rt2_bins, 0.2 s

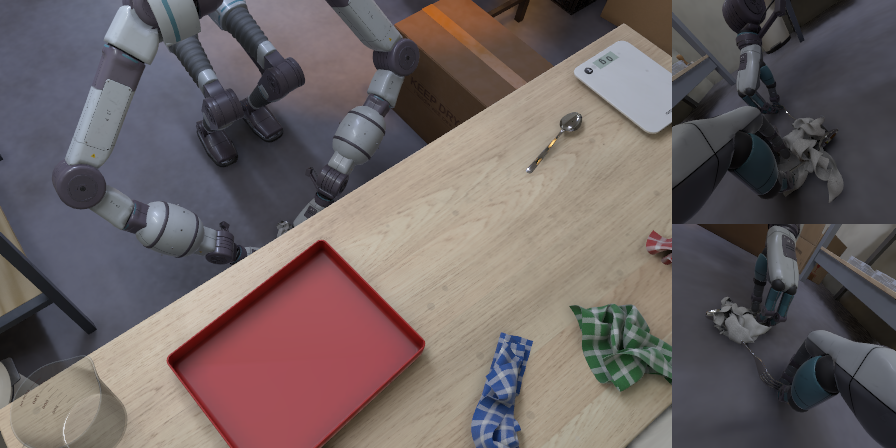R 578 -228 20, 0 1 -100, 55 84 0, 0, tips 20 52 152, 26 67 154, 7 62 151. L 547 -45 30, 0 0 -100, -29 96 0, 22, tips 21 -36 153, 30 -79 155, 6 -79 155. Base. Camera 1401 -523 1790, -41 29 -87, 58 82 0

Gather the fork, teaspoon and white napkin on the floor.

0 128 128 128 128 128 128 255 128 128 128 128 128 128 128 128 128 128 128 128 128 128 128 208 128 128 128 128 128 128 128 128 128 128 128 128
